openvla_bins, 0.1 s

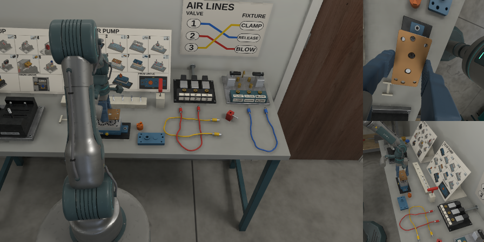R -315 -12 1296, -5 77 64, 3 64 -77, 59. Camera 1928, 6 -68 -73

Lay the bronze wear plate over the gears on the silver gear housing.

128 129 129 128 128 128 140
